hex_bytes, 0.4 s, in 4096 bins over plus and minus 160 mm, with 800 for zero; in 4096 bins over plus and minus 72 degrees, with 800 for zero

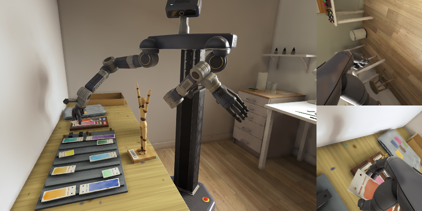R -530 452 1196, -2 100 2, -68 -3 73, 51, tips 15 14 125, 24 80 125, 6 80 125, -10 41 62, -21 39 56. L 337 257 822, 63 65 43, -31 -29 90, 96, tips 15 12 123, 21 -106 124, 4 -106 125, -13 -107 122, -28 -104 102. Base. Camera 533, 0 27 96, 100 -1 0

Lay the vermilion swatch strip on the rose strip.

6CEB4087B7FE7EFA509F3800800800800800800800800800800800800800800800800800800800800800000800800800800800800800800800800800800800800800800800800
